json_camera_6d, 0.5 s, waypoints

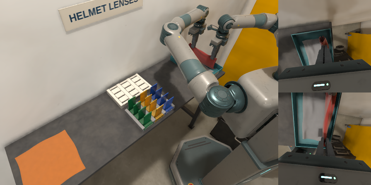R 518 -249 1173, 6 60 80, 77 -54 34, 9. L 408 -351 1260, 6 60 80, 77 -54 35, 2. Base. Camera 829, 1 -65 -76
{"right": {"position": [0.518, -0.249, 1.173], "rotation": [-0.633, -0.593, 0.498, 0.772, -0.536, 0.342], "gripper": 0.009}, "left": {"position": [0.408, -0.351, 1.260], "rotation": [-0.636, -0.591, 0.496, 0.769, -0.537, 0.346], "gripper": 0.002}, "base": [0.000, 0.000, 0.000]}

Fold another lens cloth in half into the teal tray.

{"right": {"position": [0.514, -0.244, 1.173], "rotation": [-0.633, -0.593, 0.498, 0.770, -0.547, 0.327], "gripper": 0.005}, "left": {"position": [0.404, -0.346, 1.261], "rotation": [-0.636, -0.591, 0.496, 0.768, -0.548, 0.331], "gripper": 0.001}, "base": [0.000, 0.000, 0.000]}
